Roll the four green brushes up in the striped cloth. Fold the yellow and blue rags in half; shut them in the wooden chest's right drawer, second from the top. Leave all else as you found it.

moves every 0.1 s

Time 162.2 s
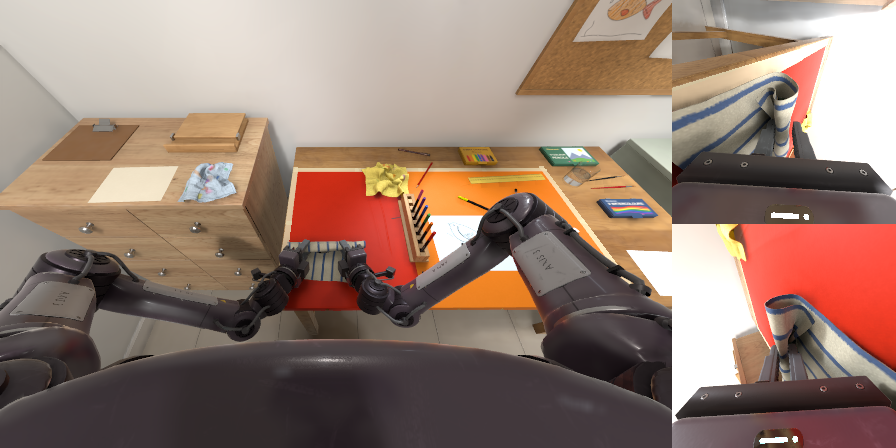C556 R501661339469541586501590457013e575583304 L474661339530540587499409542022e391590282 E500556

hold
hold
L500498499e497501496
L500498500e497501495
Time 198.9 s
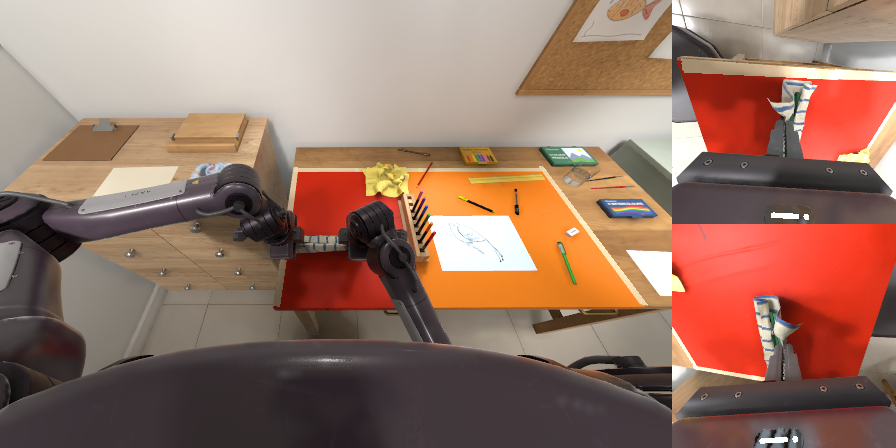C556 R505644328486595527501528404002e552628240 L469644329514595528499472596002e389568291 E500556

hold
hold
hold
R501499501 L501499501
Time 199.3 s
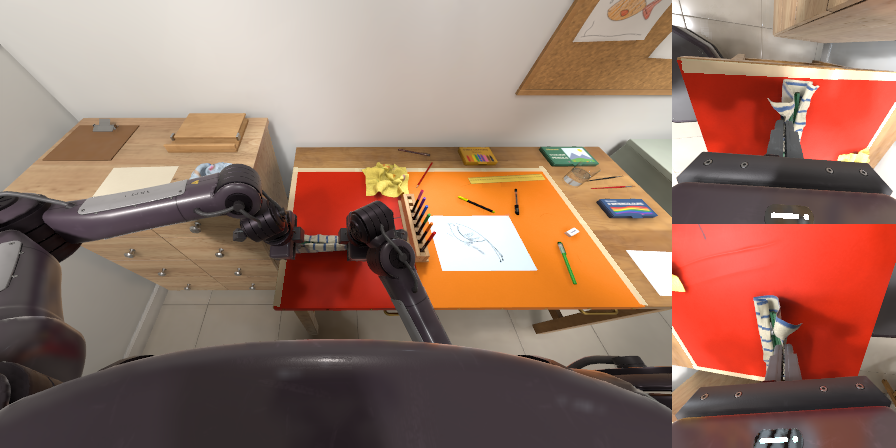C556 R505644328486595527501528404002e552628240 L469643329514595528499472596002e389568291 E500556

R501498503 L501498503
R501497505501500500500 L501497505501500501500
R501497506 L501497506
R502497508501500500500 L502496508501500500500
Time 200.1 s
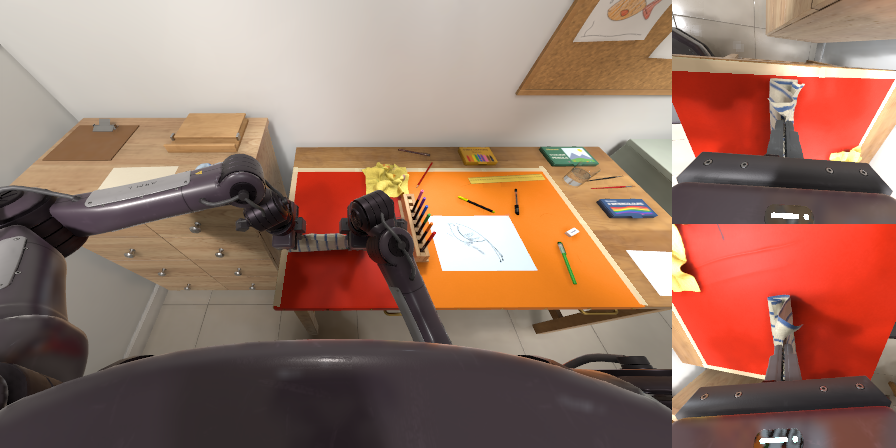C556 R506642335486594530501531405002e550628245 L470642336514594531499469595002e391568293 E500556

R502500510502500500500 L501499510501500500500
R502501510 L501501511502500500500
R502502510502500500500 L502502511
R501502511 L502502510502500500500
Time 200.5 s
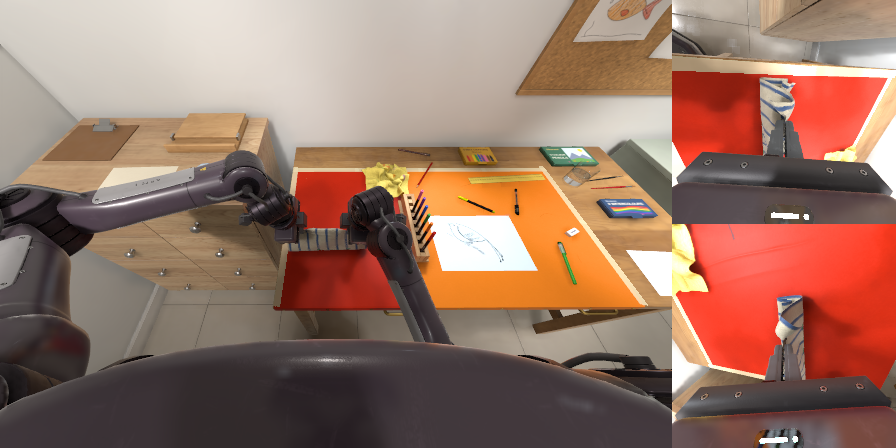C556 R507642340486593532501533406002e549627247 L470642341514594532499467595002e392568294 E500556

R502503510501500500500 L501503510
R501503510502500500500 L501504509501500500500
R501504509 L501504509502500500500
R502505509501500500500 L501505509
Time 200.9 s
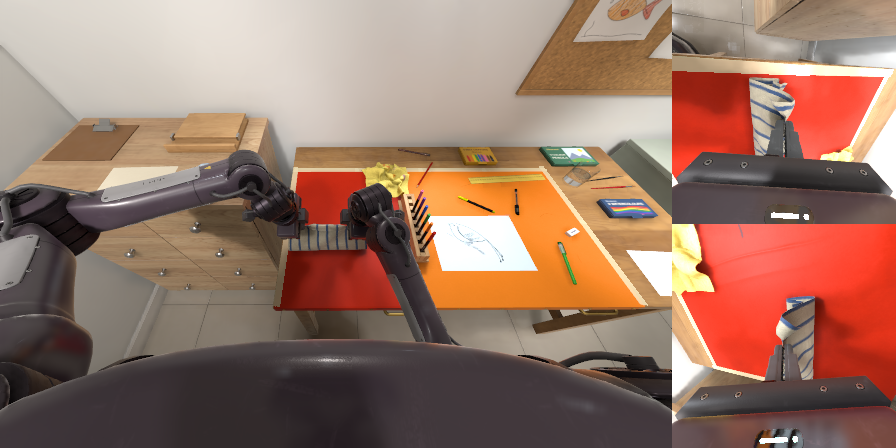C556 R507644345486593534501535406002e549627250 L471644346514593534499465594002e393569295 E500556

R501506509502500500500 L501505509
R501506508 L501505508501500500500
R502506508 L502506508502500500500
R501506508501500501500 L501507508
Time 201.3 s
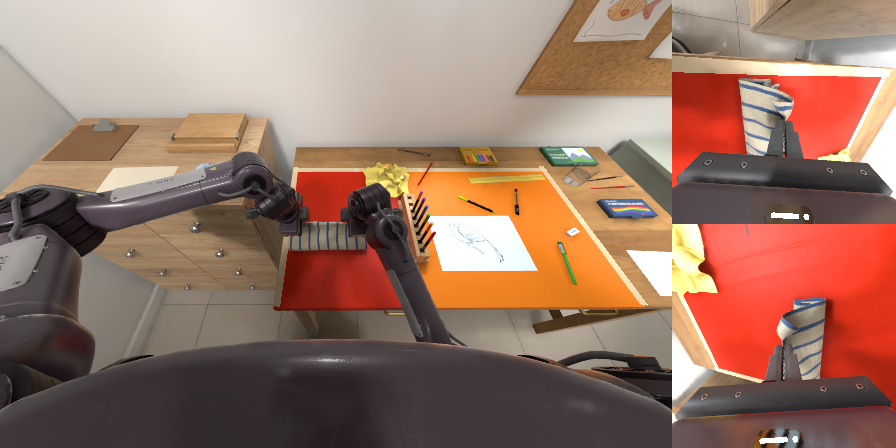C556 R507647350486592535501536407002e548627251 L471647350514592536499464593002e394570295 E500556

R501507507502500500500 L501507507502500501500
R501508506502500500500 L501508506
R501508506 L501508505501500500500
R501508505502500500500 L501508505501500500500
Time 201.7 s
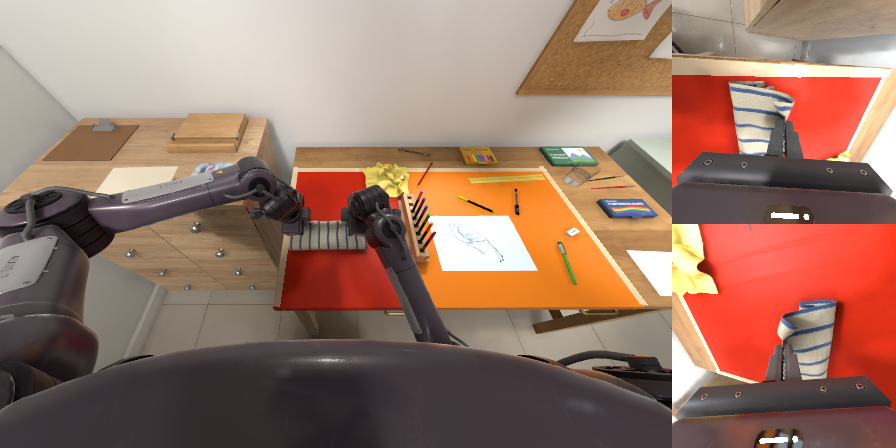C556 R507651353486592537501538407002e548627252 L471651353513592538499462593002e396572296 E500556

R501509504 L501509505502500500500
R501510503 L501509504
R501510504501500500500 L501510503502500500500e501501501
R501510503502500500500 L501510502
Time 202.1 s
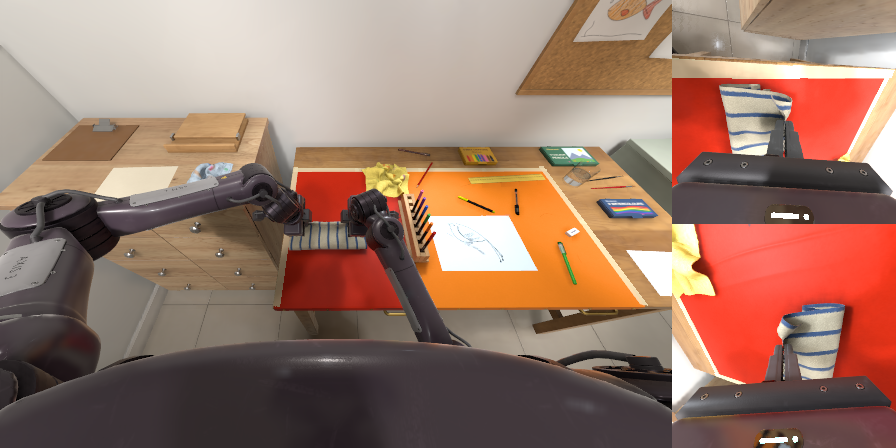C556 R507656355486591539501539408002e550627252 L471656356513591540499460592002e397573296 E500556

R501510502 L500509502
R501510500501500500500 L500510501501500500500
R501509500502500500500 L501510500502500500500
R501509499 L501508499
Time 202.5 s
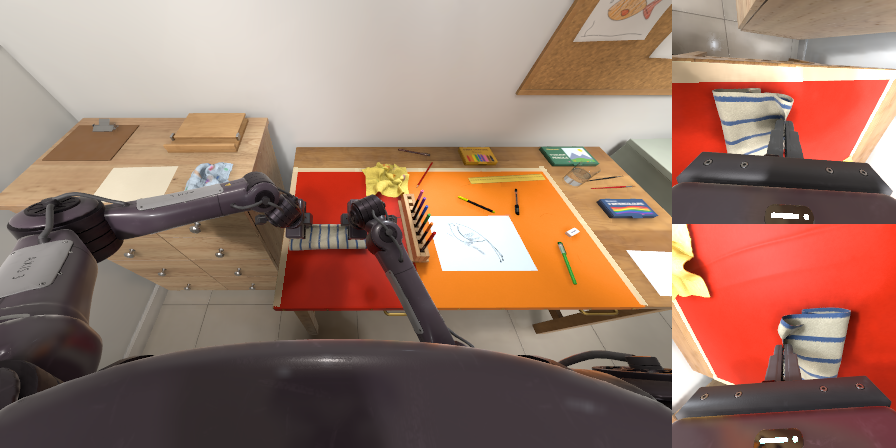C556 R507660356486590541501542409002e552627252 L471660357513590541499458591002e397575296 E500556

R501508499 L500507499
R500505499 L500505499
R500503499 L501503499501500500500
L501501499
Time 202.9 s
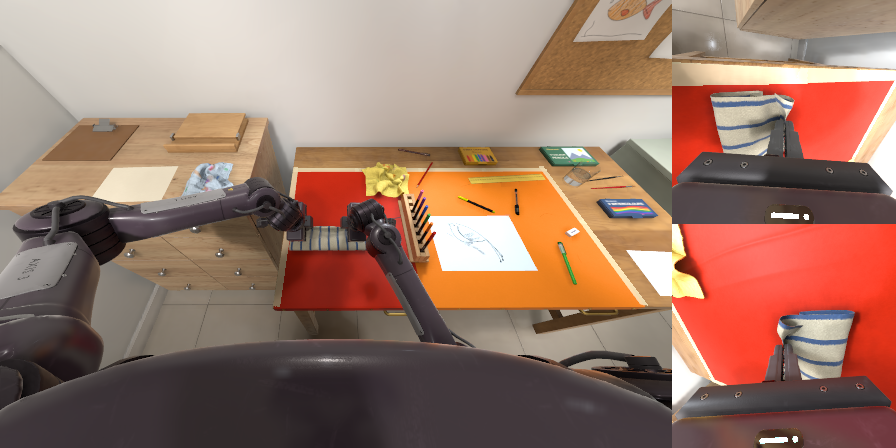C556 R507663356486590541501542409002e552627251 L471663357513590542499458591002e398577295 E500556

hold
L500499499
hold
hold
R501497499 L501497499
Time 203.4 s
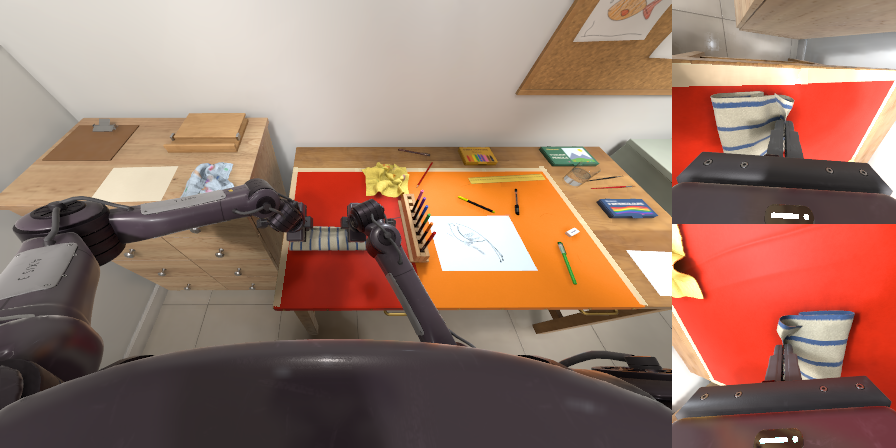C556 R507663356486590541501542409002e552627251 L471663356513590542499458591002e397577295 E500556

R501494498 L500494498
R500492497 L500491498499500500500
R500489496 L500489497
R501487495499500501500 L500486495499500500500
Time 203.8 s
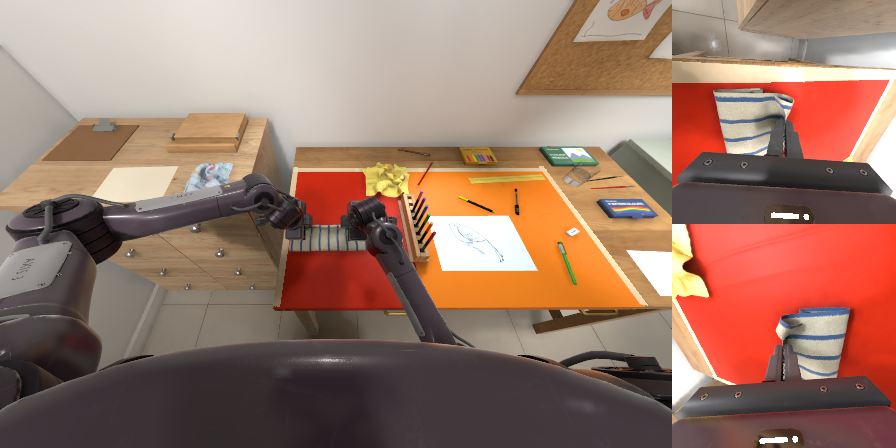C556 R507659355486590541501542409002e552627251 L471659356513590541499459591002e397575295 E500556

R501485494 L501485493498500500500
R500485492498500500500 L501485492
R500486490 L500486490499500500500
R500487489499500500500 L500487489499500500500
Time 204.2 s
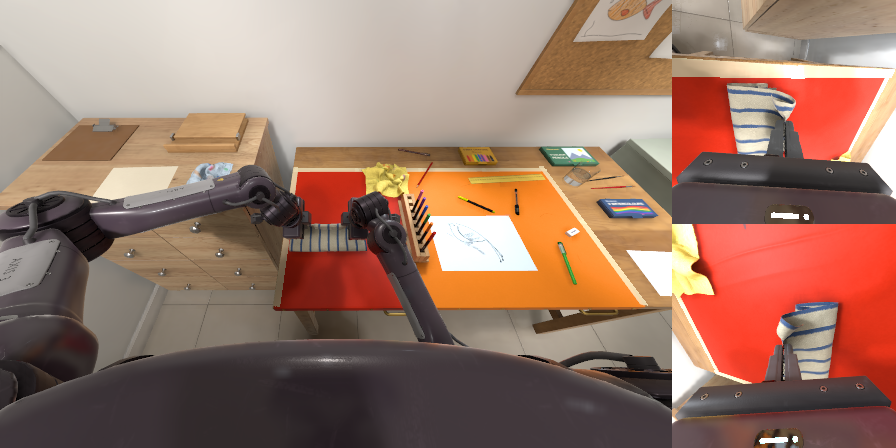C556 R507653351485591539501540408002e551627250 L471653352514591539499461592002e395573295 E500556

R500488487499500500500 L500488487498500500500
R500489486 L500489485
R501491485 L500491485
R500493484 L500492485
